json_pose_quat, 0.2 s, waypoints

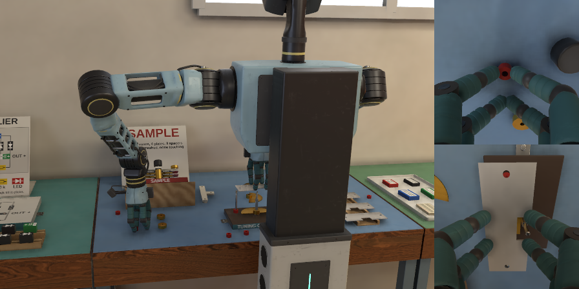R 266 18 118, 0 0 -100, -100 -1 0, 34, tips 19 -24 131, 19 26 131, -19 26 132, -19 -24 132. L 213 405 16, -2 -9 -100, 97 -25 0, 10, tips 18 11 130, 19 -15 131, -19 -6 129, -19 6 129. Base. Camera -1211 458 666, 95 -19 -26, -19 -98 2
{"right": {"position": [0.266, 0.018, 0.118], "rotation": [0.001, 0.710, -0.704, 0.001], "gripper": 0.034, "thumb": [0.019, -0.024, 0.131], "index": [0.019, 0.026, 0.131], "middle": [-0.019, 0.026, 0.132], "ring": [-0.019, -0.024, 0.132]}, "left": {"position": [0.213, 0.405, 0.016], "rotation": [0.027, 0.791, 0.610, -0.035], "gripper": 0.010, "thumb": [0.018, 0.011, 0.130], "index": [0.019, -0.015, 0.131], "middle": [-0.019, -0.006, 0.129], "ring": [-0.019, 0.006, 0.129]}, "base": [0.000, 0.000, 0.000]}

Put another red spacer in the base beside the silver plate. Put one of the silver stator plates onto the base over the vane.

{"right": {"position": [0.265, 0.029, 0.109], "rotation": [0.001, 0.710, -0.704, -0.001], "gripper": 0.019, "thumb": [0.019, -0.008, 0.126], "index": [0.019, 0.001, 0.122], "middle": [-0.019, 0.000, 0.123], "ring": [-0.019, 0.000, 0.123]}, "left": {"position": [0.214, 0.405, 0.016], "rotation": [0.028, 0.791, 0.610, -0.035], "gripper": 0.000, "thumb": [0.019, 0.004, 0.128], "index": [0.019, -0.003, 0.126], "middle": [-0.019, 0.001, 0.125], "ring": [-0.019, -0.001, 0.126]}, "base": [0.001, 0.000, 0.000]}
